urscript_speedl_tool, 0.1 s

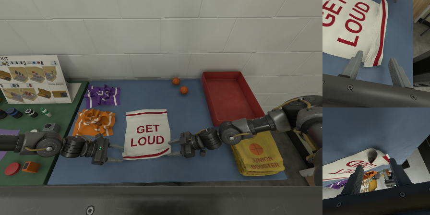R 47 665 219, -80 60 -2, -6 -12 -99, 54. L -202 665 193, 80 60 3, 12 -12 -99, 54. Base. Head 0 54. Camera 1509, 0 81 58, 100 0 0

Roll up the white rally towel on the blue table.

speedl(in_tool([0.000, 0.000, 0.000, 0.00, 0.00, 0.00]), a=5) # right
rq_move(131) # right
speedl(in_tool([-0.003, 0.004, -0.007, 0.03, 0.00, 0.04]), a=5) # left
rq_move(137) # left
set_base([0.000, 0.000, 0.00])
set_head([0.00, 0.00])
